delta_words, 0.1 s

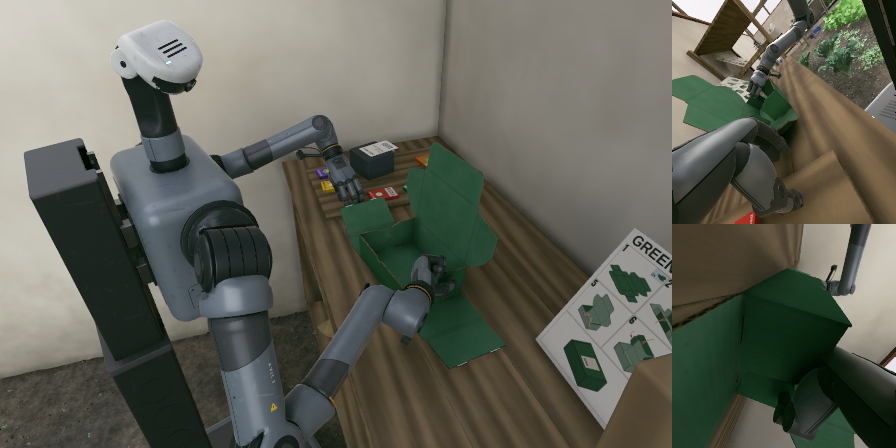R 221 722 808, 87 29 40, -37 -16 92, 0, tips 18 37 108, 24 50 109, 6 45 63, -14 43 57. L -17 744 1184, 17 98 -7, -40 14 91, 53, tips 16 -12 124, 27 -81 125, 6 -81 125, -16 -81 121. Base. Camera 1613, -4 57 82, 100 6 0

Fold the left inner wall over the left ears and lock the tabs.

R down 8 tipright 1t506518490i499480482m500500500r500500500 L right 22 up 2 near 21 tipnear 3 cw 2 tipright 2t500501500i500501500m500500500r500499500 B500500500
